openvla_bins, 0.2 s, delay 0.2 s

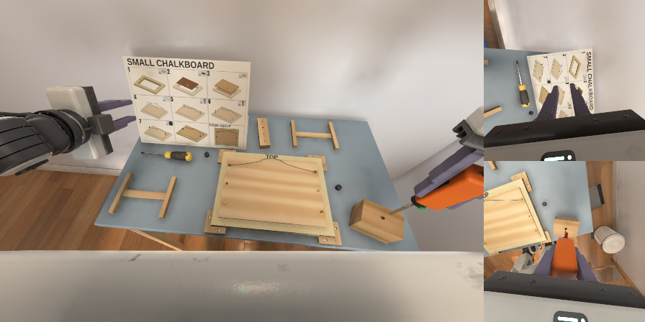R 385 68 354, -9 68 72, 88 40 -26, 42. L -295 -130 463, 1 -43 90, 1 -90 -43, 30. Base. Head 0 57. Camera 569, 0 -55 -84

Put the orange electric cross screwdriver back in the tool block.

128 128 129 128 128 127 63 128 128 128 128 128 128 59 128 128 128 128 128
